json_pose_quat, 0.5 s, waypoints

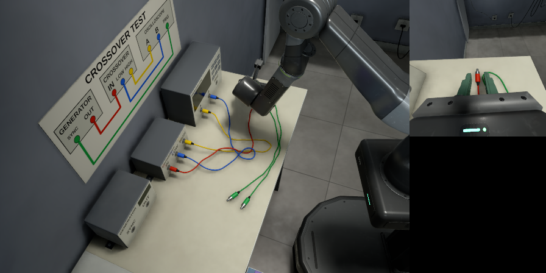R 471 -410 46, -20 -73 -65, -96 26 0, 28. Camera 522 497 938, 12 -59 -80, -99 -8 -9
{"arm": {"position": [0.471, -0.410, 0.046], "rotation": [0.333, 0.551, -0.722, 0.254], "gripper": 0.028}}

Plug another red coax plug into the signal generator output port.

{"arm": {"position": [0.470, -0.420, 0.016], "rotation": [0.334, 0.548, -0.724, 0.253]}}
